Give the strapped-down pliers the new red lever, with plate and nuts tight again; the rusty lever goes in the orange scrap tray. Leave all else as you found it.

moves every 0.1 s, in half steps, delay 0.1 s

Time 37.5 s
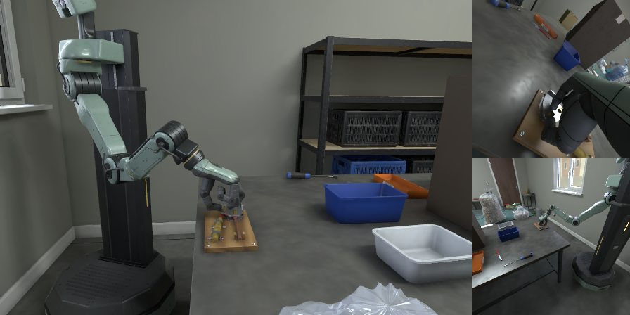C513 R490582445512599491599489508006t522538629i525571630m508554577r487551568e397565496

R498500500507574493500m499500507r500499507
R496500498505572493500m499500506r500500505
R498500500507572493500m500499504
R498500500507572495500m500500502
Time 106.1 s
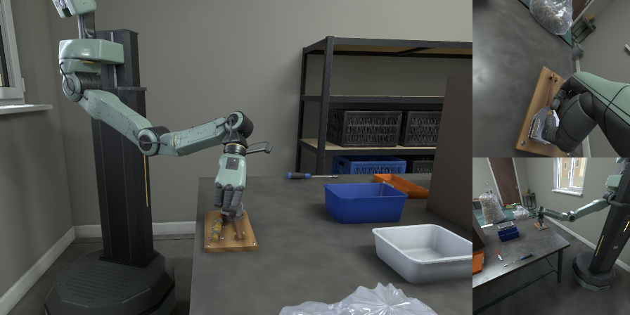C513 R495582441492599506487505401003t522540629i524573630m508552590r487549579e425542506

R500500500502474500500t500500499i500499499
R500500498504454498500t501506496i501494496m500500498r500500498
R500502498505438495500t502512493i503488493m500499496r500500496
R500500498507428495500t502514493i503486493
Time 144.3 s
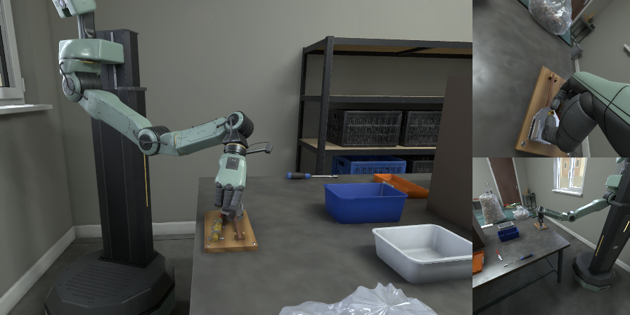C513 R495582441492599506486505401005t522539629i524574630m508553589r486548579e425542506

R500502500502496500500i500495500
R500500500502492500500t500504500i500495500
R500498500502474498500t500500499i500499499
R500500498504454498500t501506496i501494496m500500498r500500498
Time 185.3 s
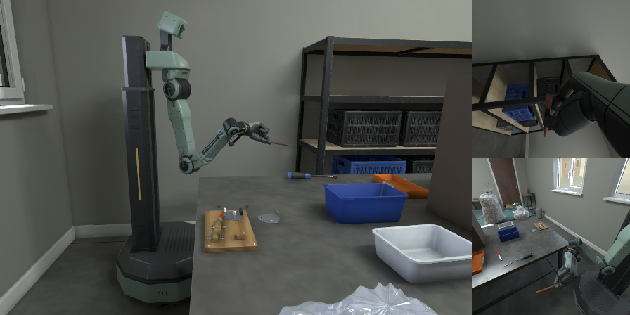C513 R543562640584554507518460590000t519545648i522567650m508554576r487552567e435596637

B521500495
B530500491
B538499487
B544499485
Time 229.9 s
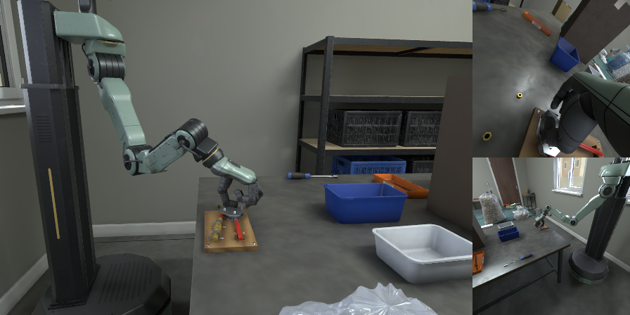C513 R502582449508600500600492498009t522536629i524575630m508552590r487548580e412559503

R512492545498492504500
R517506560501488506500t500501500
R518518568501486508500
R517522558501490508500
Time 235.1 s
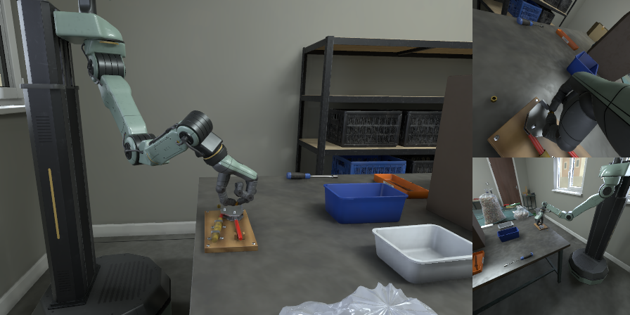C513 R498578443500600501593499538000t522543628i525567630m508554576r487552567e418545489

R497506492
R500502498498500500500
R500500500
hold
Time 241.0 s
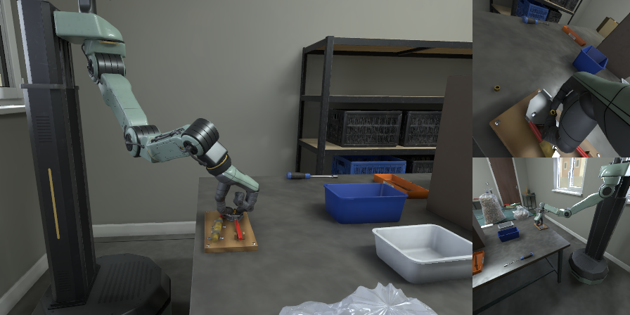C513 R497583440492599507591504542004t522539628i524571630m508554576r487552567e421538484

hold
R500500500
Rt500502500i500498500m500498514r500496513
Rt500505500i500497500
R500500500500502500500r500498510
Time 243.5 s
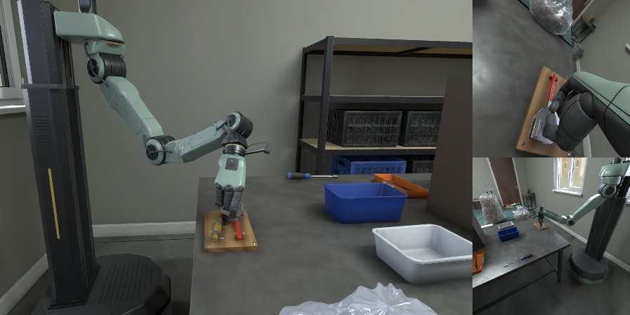C513 R495583441493600506487505401000t522543628i525567630m508554576r487552568e430551511

Ri501495498
Rt501504498i501497499
R500500500500498500500t500501500i500499500
R502500498502486500500t500499500i500501500
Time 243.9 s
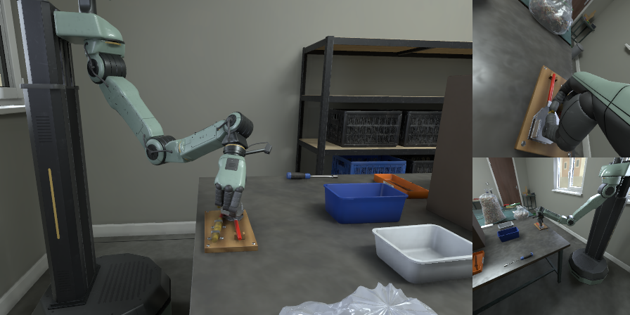C513 R495583441492600506487505401000t523543628i525567630m508554576r487552568e430551511

R502500498504466500500
R500502498506446497500t500499500i500501500
R500502498507432495500i500502500
R502502498507424493500t500497500i499504500
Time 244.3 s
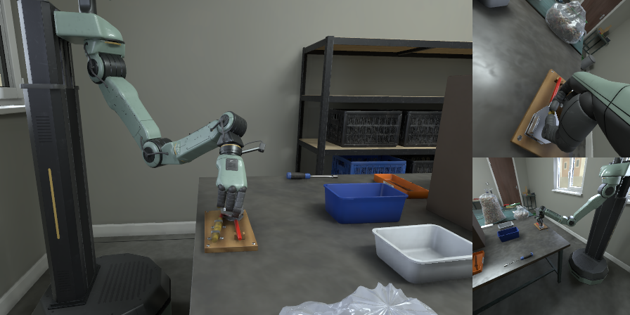C513 R495583440491599507511507401002t523541629i525568630m508554576r487552568e426554510

R502502498507420493500t500497499i499504500
R502502500507420493500
R502502500507420493500t500499500
R502502500507420493500t500501500i500501500
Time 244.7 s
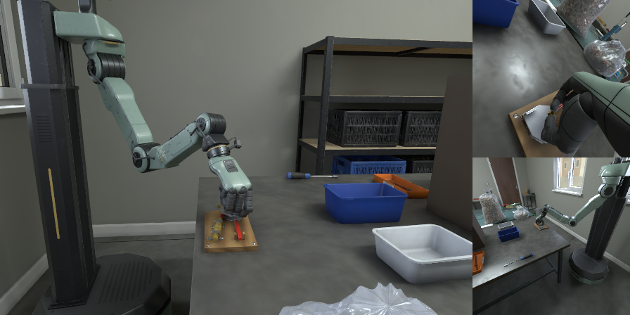C513 R496583440491599506565510425006t523538628i524572629m508554576r487552568e418558507

R502502500507420493500
R502502500509418495500
R502500502509420495500t500501500i500500501
R502500502509420493500
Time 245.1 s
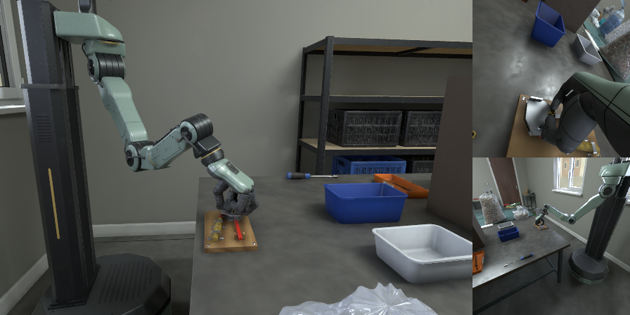C513 R496583440491599506597510477006t523538628i524573629m508554576r487552568e416553497

R502500502507424495500i500499501
R502500502507434495500
R500500502505456495500
R498500500502482498500
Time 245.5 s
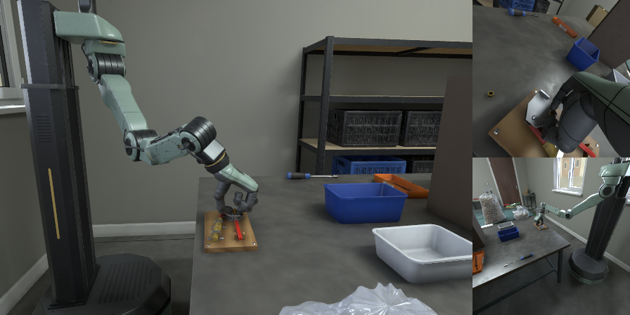C513 R497583440492599506594506534005t523539628i524572630m508554576r487552568e421541486

R498500500500496500500
hold
hold
hold
Rm500499503r500499503
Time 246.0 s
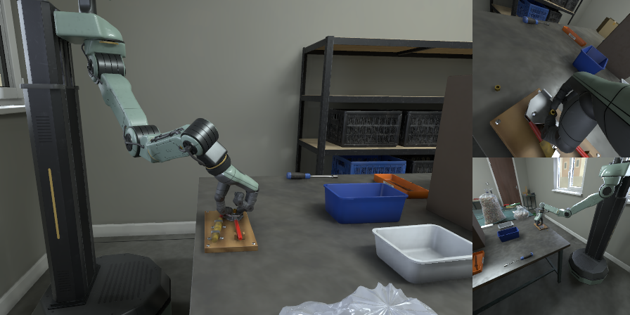C513 R497583440492599506591504541005t523539628i524572630m508554576r487552568e421538484

Rt499503500i500497500m500498514r500496512
R500500500500502500500t499505500i500496500
R500500500500504500500t500505500
R500500500500508502500t500499500i500501500
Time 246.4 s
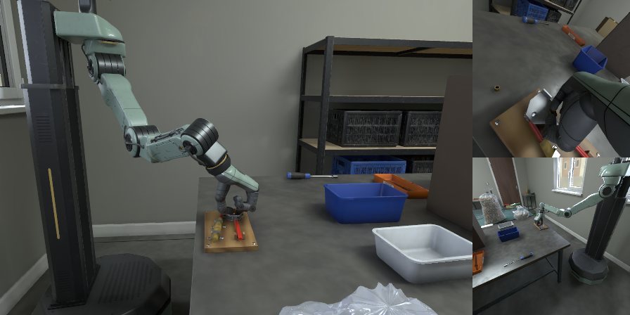C513 R497583440492599507591504540000t522542628i524569630m508552588r487548579e421539484

R500500500498526502500t501504497i501495497m500500499r500501499
R500500500496546502500t502510494i502490494m500500496r500500496
R498500500495564505500t502514493i503487493
R498498500493574505500i502489494m500500496r500500496
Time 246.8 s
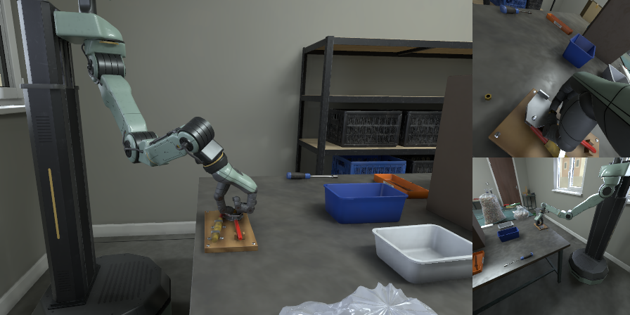C513 R496583440492599507599507516000t522543627i525567629m508552587r487548577e419544488

R498498500493578505500i502489495m500500496r500500497
R498498502493580505500t503511495m500500496r500500497
R498498500493580507500i501491496m500500496r500501497
R498500502493580507500t503510496m500500496r500501497
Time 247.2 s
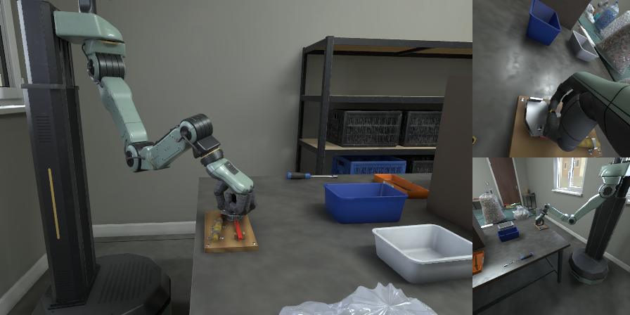C513 R496583440492599507589510456000t521544628i527566629m508552582r487548573e415555500

R498500502493580507500t502509496i499493497m500500496r500501497
R498500502493580507500t502508496i501494497r500501497
R498500502493580507500t502507497i501495498m500501498
R498500502493580509500m500501498r500501498
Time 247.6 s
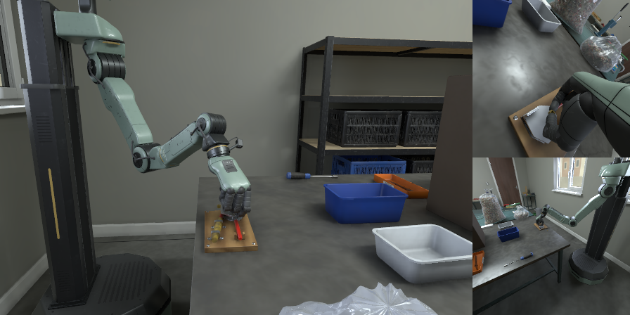C513 R495583440493600507547510412000t522543628i525567630m508552578r487550569e418558508

R500500502493576509500t502506497i501495498m500502498r500502499
R500502502493568507500
R500500502495554507500i500496498
R500500502498530504500
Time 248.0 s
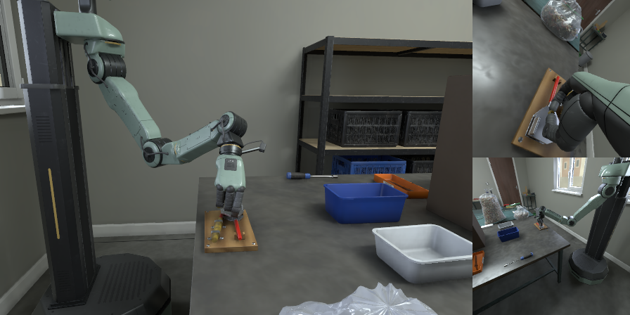C513 R495583440493600506495506400000t522543628i525567630m508554575r487552568e427553511

hold
hold
R502500500500498502500t501506497i501496498
R502500498500494502500t500503499i500498499
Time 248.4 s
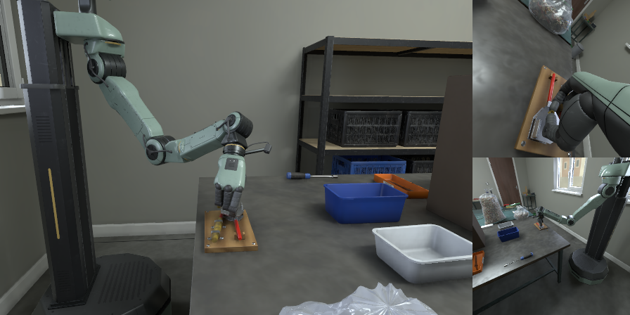C513 R495583441493600506486505401000t522543628i525567630m508554575r487552568e430551510

R500500498502474500500t500499500i500499500
R500500498504452498500i500501500
R502502498505436495500t500499500
R502502498507426495500i500502500
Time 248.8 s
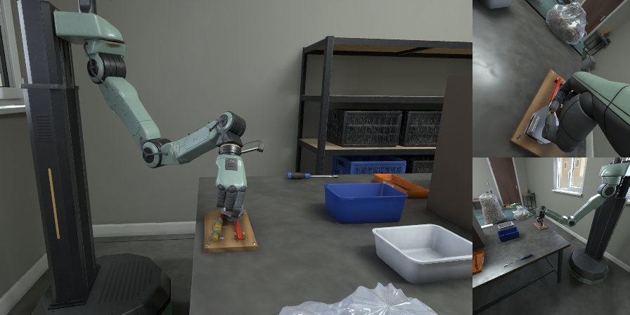C513 R495583440492599506506507400001t522541629i525568630m508554575r487552568e426554511

R500502498507422495500t500498500i500502500
R502502498507420493500t500497499i499504500
R502502498507420493500
R502502500507420493500
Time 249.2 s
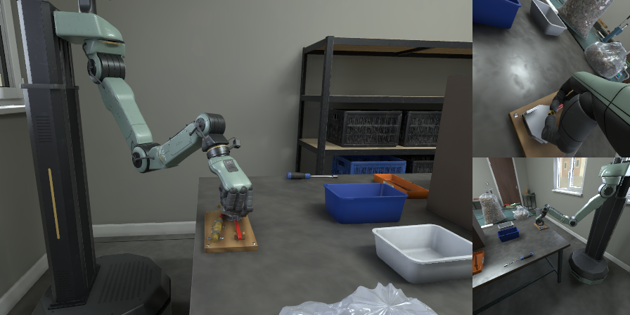C513 R496583440491599506566510426005t522539628i524571629m508554575r487552568e418558507

R502502500509420495500t500501500
R502502500509420495500
R502502500509420493500
R502502500509420493500
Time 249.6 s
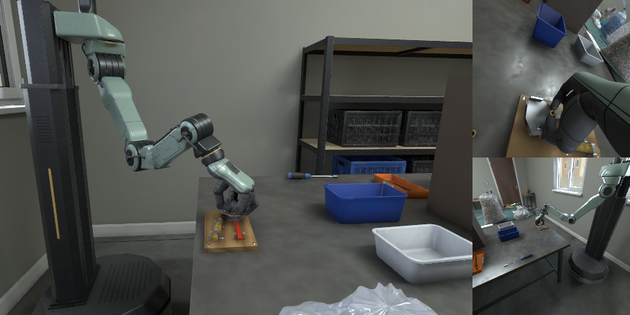C513 R496583440492599506597510479006t522539628i524572629m508554575r487552568e416554498

R500502502507422495500
R500500502507430495500
R500500502506444497500
R500500502504470498500i500500501
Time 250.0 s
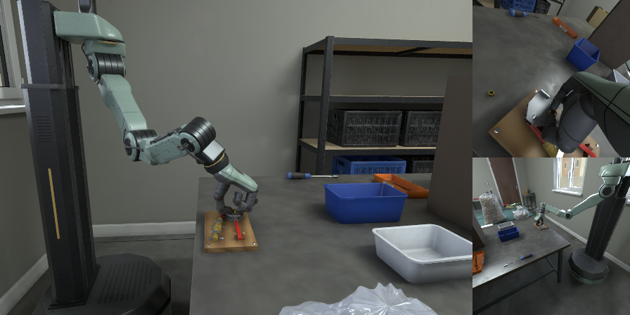C513 R497583440492599506596506529005t522539628i524572630m508554575r487552568e420542487

Rm500500501r500500501
hold
R500500500
hold
Ri500500499
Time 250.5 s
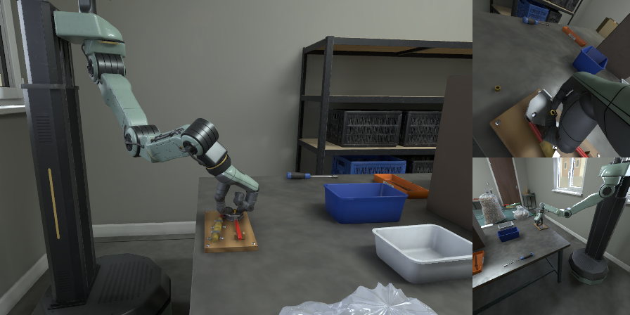C513 R497583440492599507591504541005t522539628i524572630m508554576r487552569e421538484

Rt500502501i500498501m500498513r500496511
Rt500505501i500496501
R500500500500502500500
R500500500498504500500t500501500
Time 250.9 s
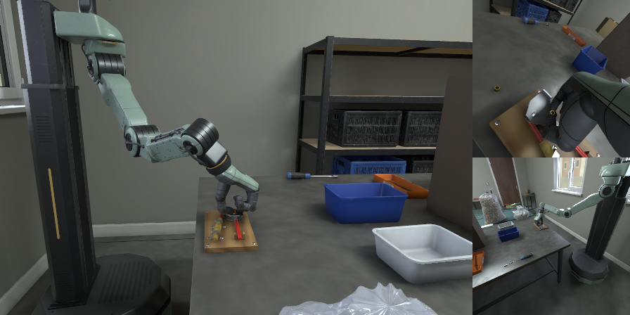C513 R497583440492599507591504541001t522541629i524570631m508552586r487548577e421538484

R500502500498512502500t501503498i501497498
R500502500498530502500t501508495i501492495m500500497r500500497
R498500500496550502500t502511494i502490494m500500496r500500496
R498500500495566505500
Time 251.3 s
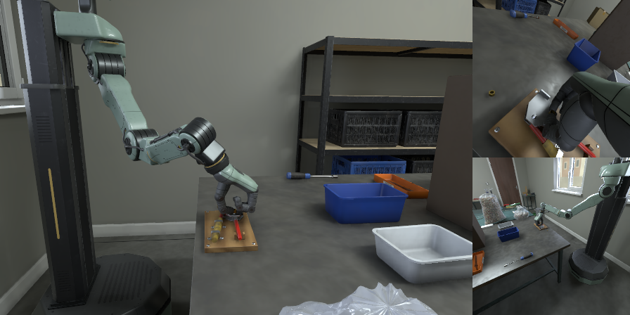C513 R497583440492599507597506525000t522543628i525567630m508552587r487548578e420542487

R498500498493576507500t502511496i502491496m500500496r500500496
R498498500493578505500t501510496m500500496
R498500500493580505500m500500496r500500497
R498500500493580507500t502508496i501493497m500500496r500501497
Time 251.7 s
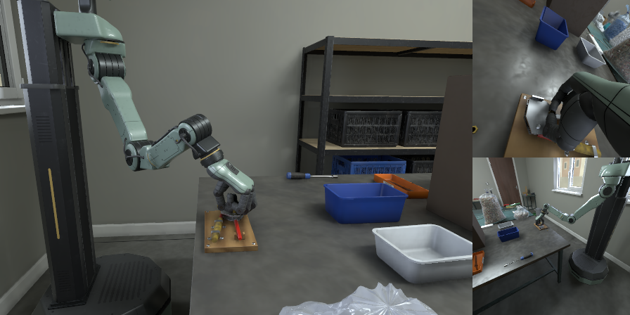C513 R496583440493599507594509468000t522543628i526567630m508552582r487548573e416554497

R498500500493580507500t502507496i500494497m500500496r500501497
R498500502493580507500t502507497i500495498r500501497
R498500502493580507500t501506497m500501497r500501497
R498500502493578509500i501496498r500501498
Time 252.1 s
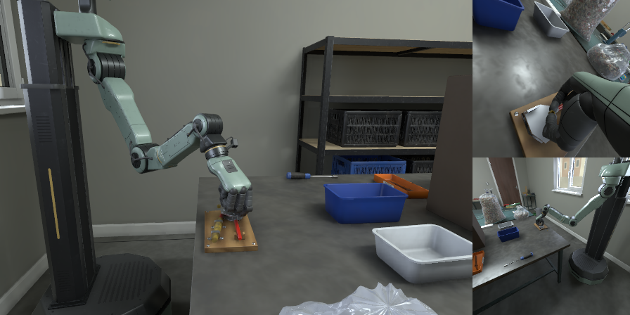C513 R495583440493599507558510419000t522543629i525567630m508553578r487549570e417558507

R498502502493580509500m500501498r500502499
R498502502493576507500t501505497r500502499
R500500502495566507500
R500500500497548506500t501506497
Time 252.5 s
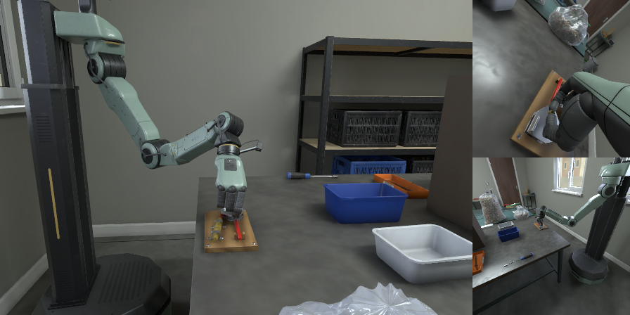C513 R495583440493600506503507400000t522543628i525567630m508554576r487552568e425555511

R500500500498524504500t502507497
Ri500495498
hold
hold
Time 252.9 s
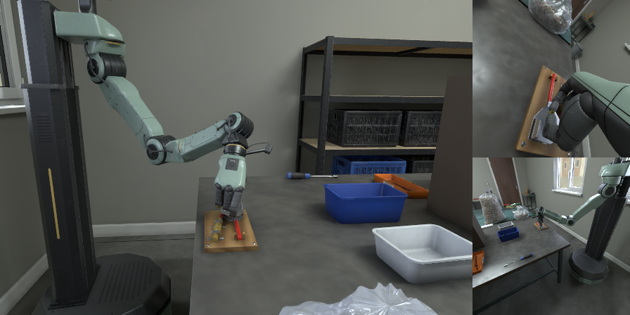C513 R495583441492599506486505401000t522543628i525567630m508554576r487552567e430551510

R500500500500498500500t501504498i501497499
R500500500502492500500t500501500i500499500
R500500498504474498500t500499500i500501500
R502502498504454498500
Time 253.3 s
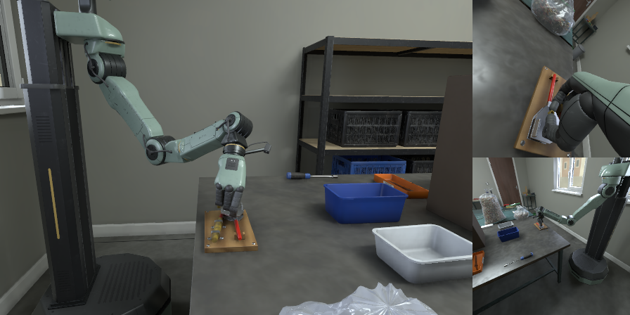C513 R495583440492599507491506401000t522542629i525567630m508554576r487552567e430551510

R500502498505436495500t500499499i500501499
R502502498507424495500i500502500
R502502498507420495500t500497500i500504500
R502502498507420493500t500497500
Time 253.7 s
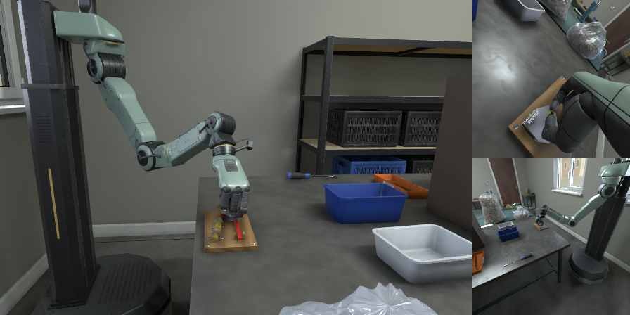C513 R495583440491599507534509406002t522540629i525569629m508554576r487552567e422556509

R500502500507422493500i500504501
R502502500507420493500t500500499i499502501
R502502500507420493500t500501500
R502502500509420493500
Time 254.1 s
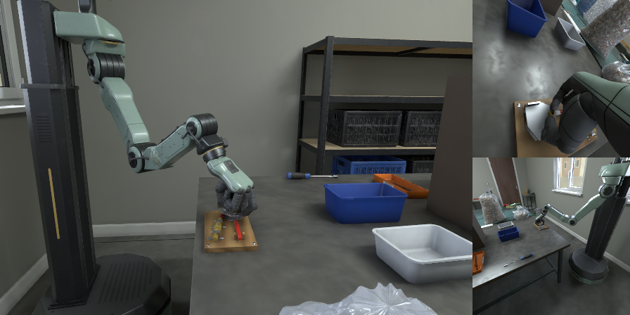C513 R496583440491599506586510450006t522538628i524572630m508554576r487552567e416557504

R502502500509420495500
R502502500507420495500t500501500
R502502502507422495500
R502502502507430495500
